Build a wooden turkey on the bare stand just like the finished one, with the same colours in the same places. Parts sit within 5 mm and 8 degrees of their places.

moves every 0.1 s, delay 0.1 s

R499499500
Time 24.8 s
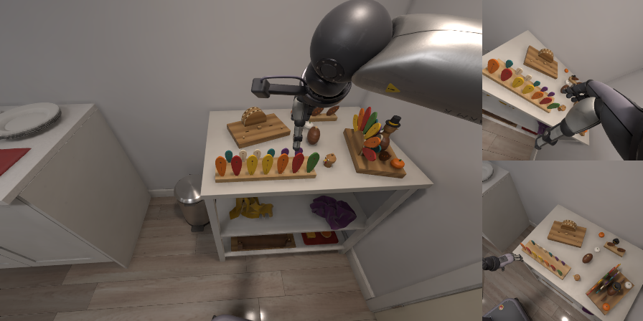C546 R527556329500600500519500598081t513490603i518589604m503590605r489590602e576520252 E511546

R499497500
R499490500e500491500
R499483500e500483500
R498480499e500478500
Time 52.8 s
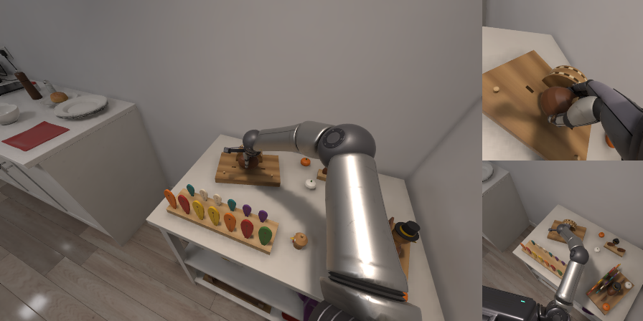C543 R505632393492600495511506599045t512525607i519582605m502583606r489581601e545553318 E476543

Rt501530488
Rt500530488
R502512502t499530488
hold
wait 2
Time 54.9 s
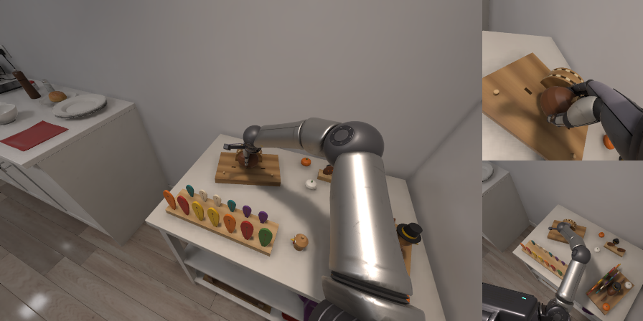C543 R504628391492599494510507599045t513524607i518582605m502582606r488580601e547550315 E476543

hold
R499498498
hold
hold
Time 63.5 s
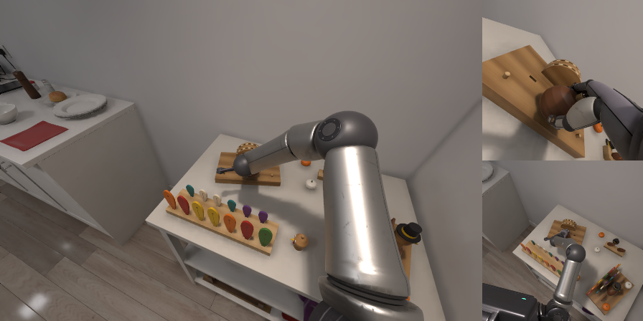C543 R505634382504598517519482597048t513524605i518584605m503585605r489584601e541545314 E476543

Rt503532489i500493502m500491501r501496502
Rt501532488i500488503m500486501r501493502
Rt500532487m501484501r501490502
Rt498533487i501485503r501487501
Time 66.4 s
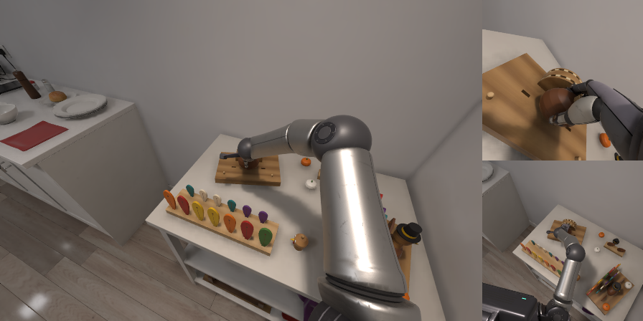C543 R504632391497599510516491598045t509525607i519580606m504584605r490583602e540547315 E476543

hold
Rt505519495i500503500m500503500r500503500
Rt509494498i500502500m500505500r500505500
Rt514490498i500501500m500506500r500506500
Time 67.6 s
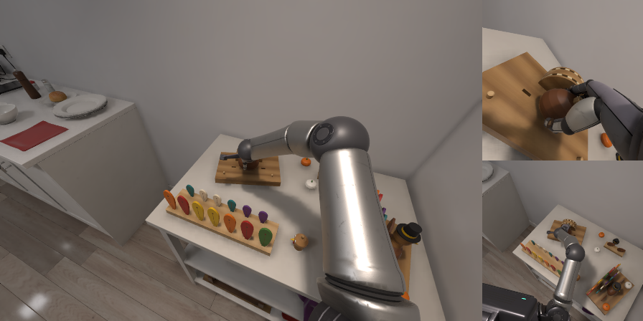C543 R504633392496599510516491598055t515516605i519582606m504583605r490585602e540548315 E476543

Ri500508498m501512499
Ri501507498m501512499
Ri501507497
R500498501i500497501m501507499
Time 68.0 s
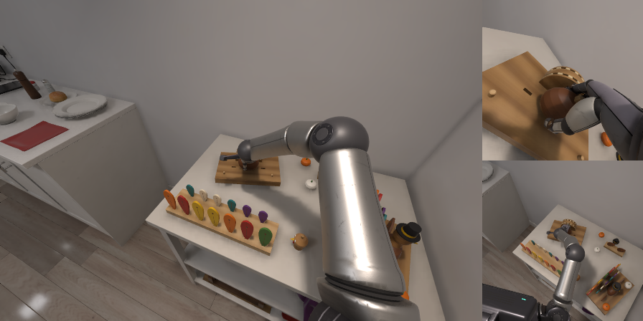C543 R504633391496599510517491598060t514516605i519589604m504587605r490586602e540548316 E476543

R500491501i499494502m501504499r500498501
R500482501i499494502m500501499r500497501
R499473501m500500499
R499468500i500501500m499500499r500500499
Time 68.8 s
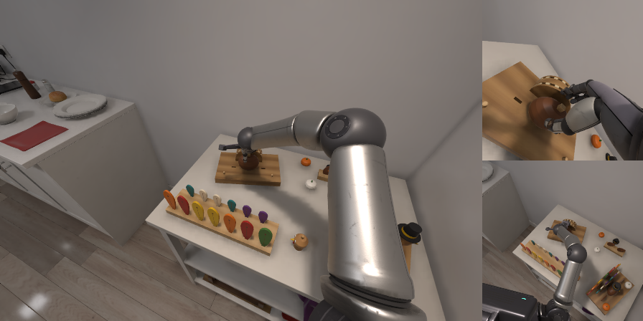C543 R504621392496599510516491598057t514516605i519584606m503586604r490585602e543542312 E476543

Ri499502499
hold
Ri500503499
Ri500504499
Rt499498500m501501500r500499500
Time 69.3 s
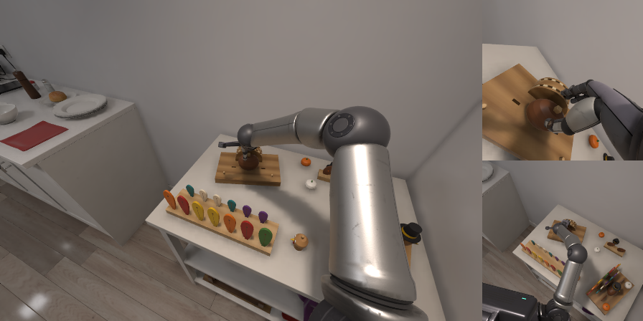C543 R504620392496599510516491598057t514516605i518583606m503586605r490585602e543542312 E476543

Rt499490501i501504499r500484499
Rt499481500i502502499m502503500r501459487
Rt499478498i502502499r502453466
Rt499483497m501502500r501469456
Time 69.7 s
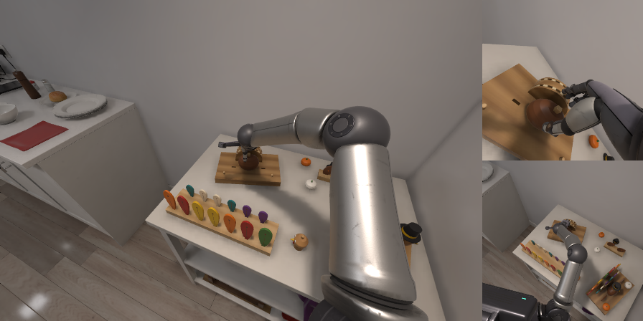C543 R504620392496599510516491598069t513506606i519588605m504587605r490565600e543542312 E476543

Rt500491498r501489468
hold
Rm500501500
hold
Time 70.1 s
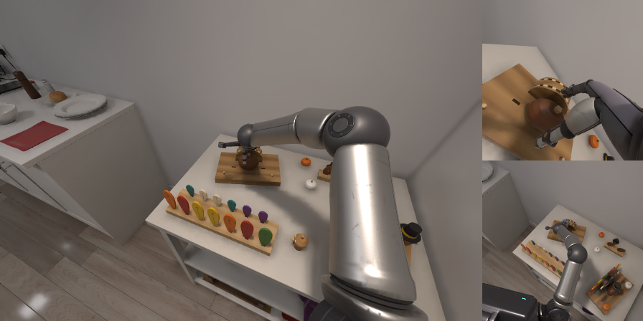C543 R504620392496599510516491598081t513490603i520586605m505589605r491534558e543542312 E476543

R501499498t500505501i500499500m500498500
R511500495499500500500t500509501i500491500m500489500
R526502492t500509501m500488500
R544503488499499499500t500506500i500498499m500495500
R557504485498499499500t500504500i500500499m500497500
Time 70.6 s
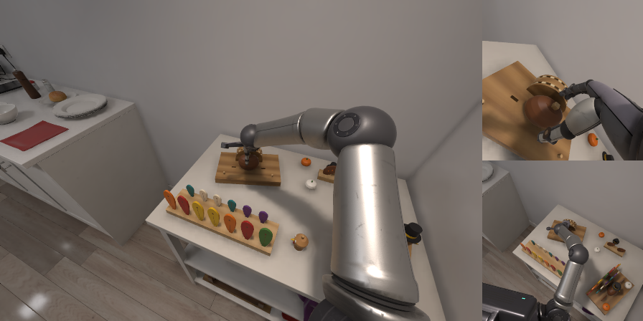C543 R508620390496600509516492598069t513498604i520577606m505581605r491534556e546541311 E476543

R563504482497499499500t500507501i500499500m500497500r500500499
R565505481497499499500t500501500i500499500m500498500
R565505481497499499500
R565506481497499498500
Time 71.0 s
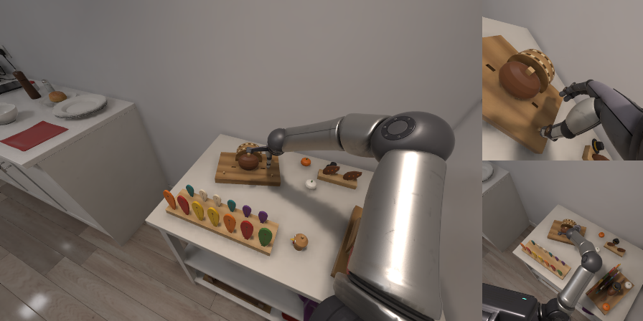C543 R525622386497600507515494599062t513503605i520577605m505577605r491534556e562541305 E476543

R565507482497499498500
R564509481497499498500
R562512482497499499500e522500478
R559516483497500499500e506491487
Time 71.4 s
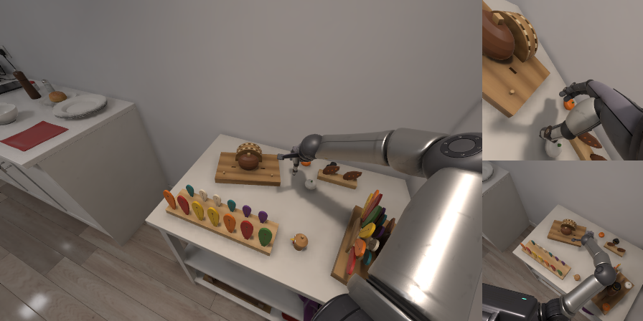C543 R552625379499600503513497599063t513501604i520577606m505577605r491534555e577544295 E476543

R546521487e493489499
R529524492e489495508
R513520496499500499500e491501510
R504511499e495502507
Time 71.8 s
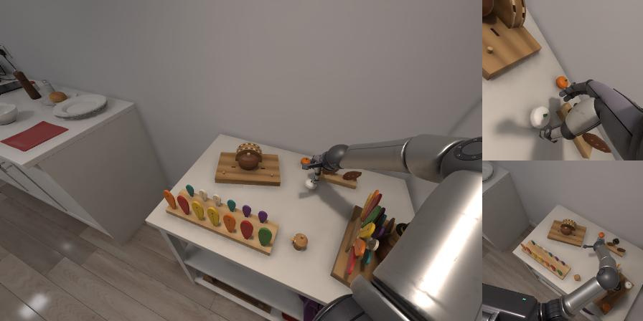C543 R569632374499600500513500599063t513501604i520577606m505577605r491534555e577541293 E476543

hold
hold
hold
hold
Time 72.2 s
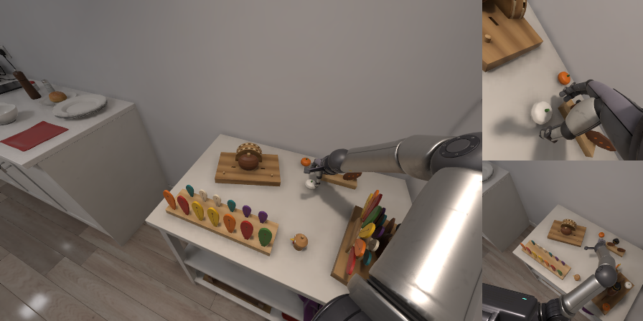C543 R570635374500600500513500599063t513501604i520577606m505577605r491534555e576542294 E476543

hold
hold
R498500500
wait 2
R499499499
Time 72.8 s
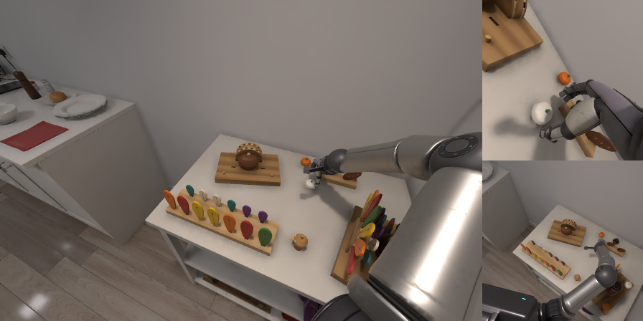C543 R570635374500600500513500599063t513501604i520577606m505577605r491534555e576542295 E476543

hold
R499499499
R498506500
R498515501501500500500
R498522501
R499524500
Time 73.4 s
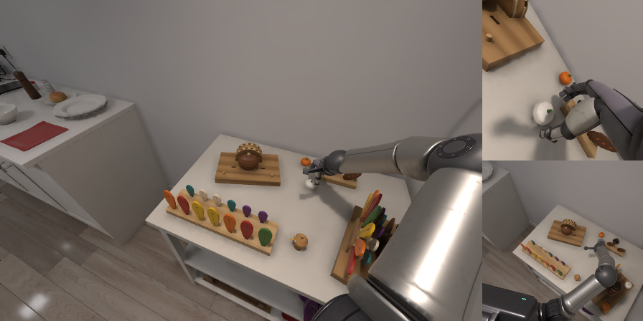C543 R570637374500600500513500599063t513501604i520577606m505577605r491534555e577544296 E476543

R499520500
R499515499
R499509499
hold
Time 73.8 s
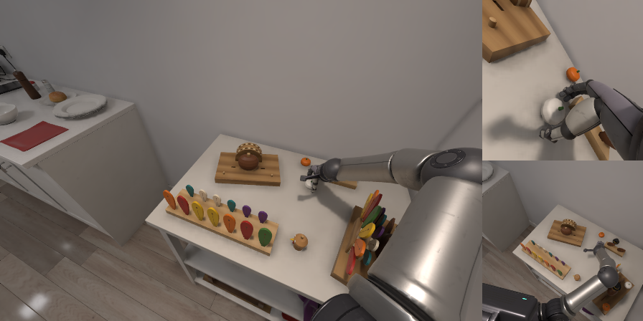C543 R569644374500600500513500599063t513501604i520577606m505577605r491534555e579551297 E476543

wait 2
Rt500503500i500498500m500498500
Rt500506500i500496500m500495500
hold
Rt500505500i500496500m500495500
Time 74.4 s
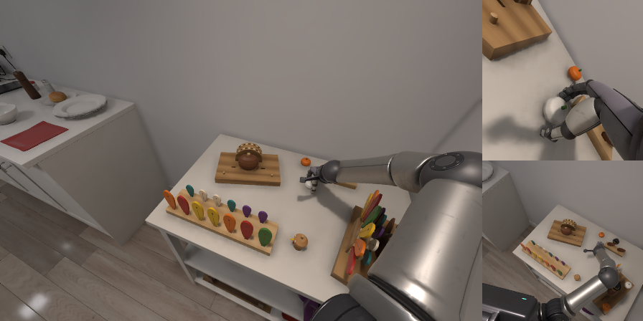C543 R569646374500600500513500599061t513503604i520576605m505576605r491534555e580552297 E476543

Rt500505500i500496500m500495500
Rt500505500i500496500m500495500
Rt500505500i500496500m500495500
Rt500504500i500495500m500495500
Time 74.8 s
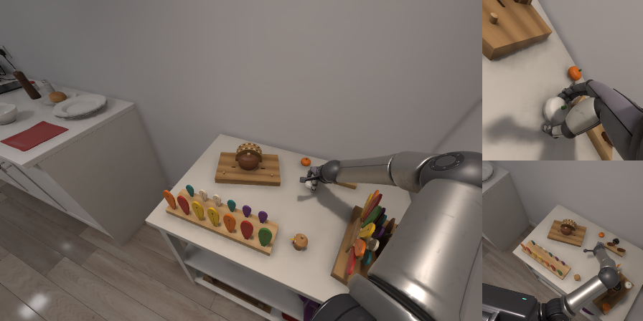C543 R569646374500600500513500599049t513509604i519571605m505570605r491534555e580552297 E476543

Rt500504500m500495500
Rt500499500i500495500m501500500
Rt500502500i500499500m500499500
Rt500509499i500497500m500496499r500500499
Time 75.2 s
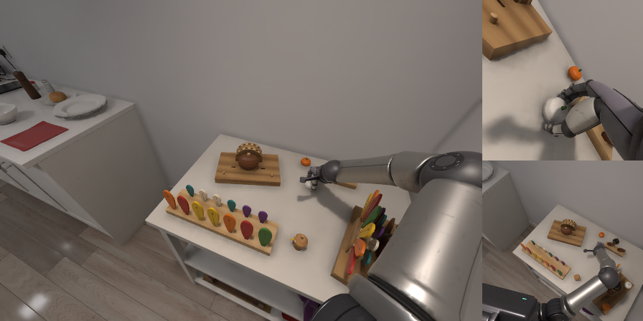C543 R569646374500600500513500599042t513511605i520566606m505565606r491534555e580552297 E476543

Rt501516498i500495499m500493498r500500497
Rt501517497i500493499m500492498
Rt501517497i499491499m500491498r500500498
Rr500500498
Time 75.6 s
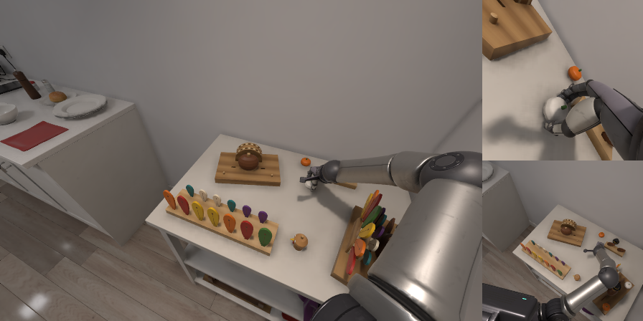C543 R569646374500600500513500599040t513513604i520566605m505565605r491534553e580552297 E476543

Rr500500498
R498491500m500491498r500500498
R495480500e492483499
R483470503500499500500r500501498e486476500
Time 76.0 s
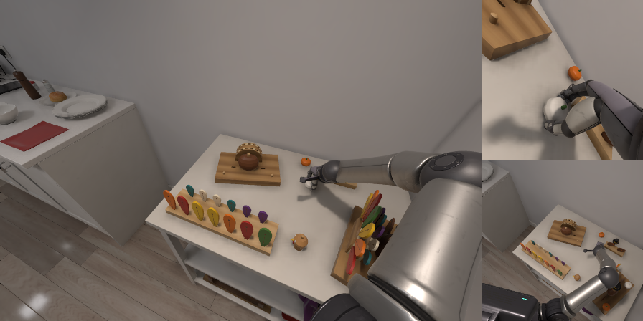C543 R569645374500600500513500599039t513514604i520565606m505565605r491534551e580551297 E476543

R469466505
R455467508500498500500
R446472510500498499500r500501498
R441478511500497500500
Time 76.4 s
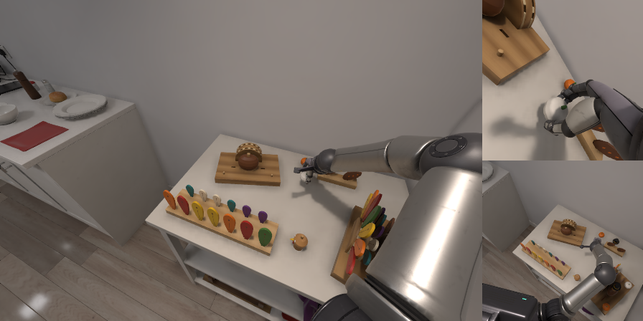C543 R561635376500600501512500599039t513514604i520565606m505565605r491535549e574543297 E476543

R439484512
R442492512500498500500
R446501511500498500500
R461511507
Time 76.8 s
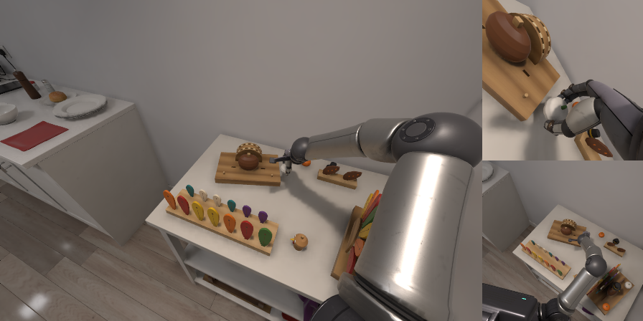C543 R543629380500600500509500600039t513514604i520565606m505565605r491535547e563539303 E476543

R479518503
R493516500
hold
hold
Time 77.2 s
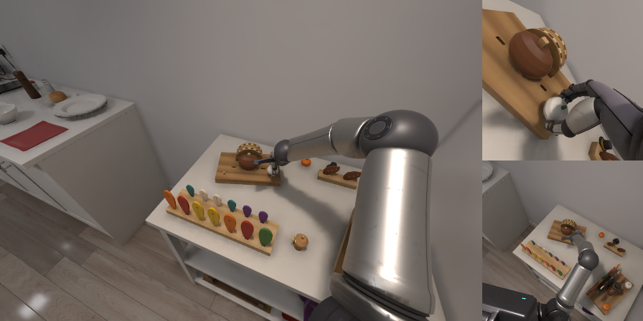C543 R531633383500600500508500600039t513514604i520565606m505565605r491535547e556541308 E476543

R500499499
hold
hold
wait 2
R500499498
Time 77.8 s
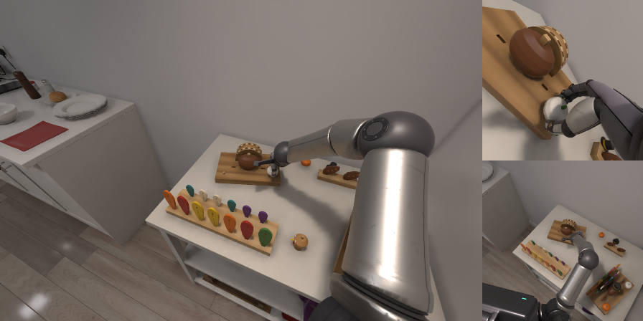C543 R531634383500600500508500600039t513514604i520565606m505565605r491535547e556542308 E476543

hold
hold
R500498499
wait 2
R500501499500500501500
R500503499500500502500
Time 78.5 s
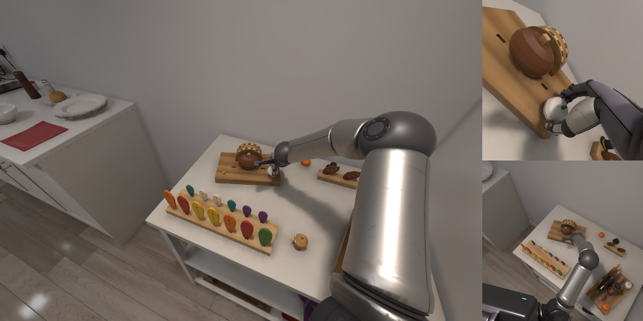C543 R531634383500600500508500600039t513514604i520565606m505565605r491535547e556542308 E476543

R499506499
R499508500
R499509499
R499510499
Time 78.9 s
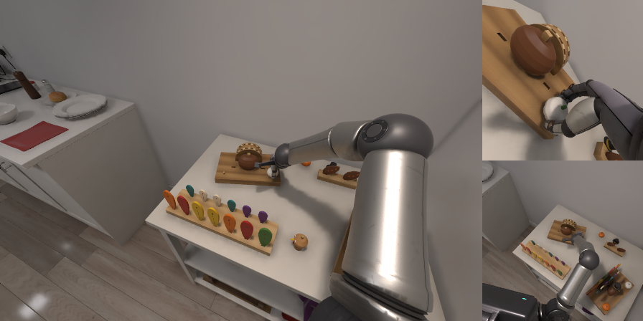C543 R531637383498600500508500600039t513514604i520565606m505565605r491535547e557543309 E476543

hold
R500503499
hold
hold
Rt500508499i500496499m500496499
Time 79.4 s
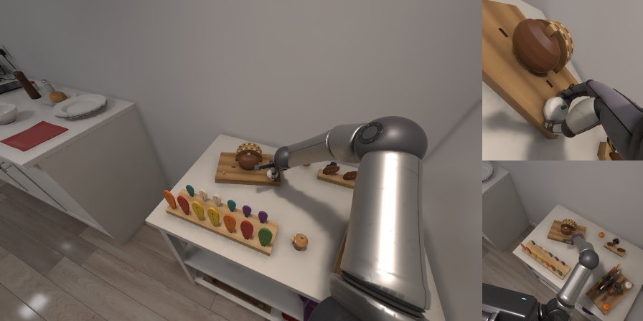C543 R531639383498600500508500600039t513514604i520565606m505565605r491535547e556545310 E476543

Rt499500500i500499500m500499500
Rt500499500i500502500m500501500
Rt500498500i500503500m500503500
Rt500497500i500504500m500504500
R499499499t500492500i500507500m500508500r500499502
Rt500490500i500509500m500510500r500499504
Rr500500505
